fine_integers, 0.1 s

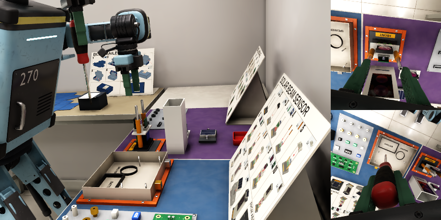R 384 -228 400, 2 1 -100, -57 82 0, 29. L 401 61 212, 2 1 -100, 13 99 1, 53. Base. Camera 723 -927 428, -21 94 -28, 98 19 -9
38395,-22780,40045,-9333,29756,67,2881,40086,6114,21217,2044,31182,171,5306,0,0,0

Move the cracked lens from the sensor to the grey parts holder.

38380,-22752,40099,-9332,29754,64,31,39821,5869,20017,272,31255,186,5306,-2,2,0
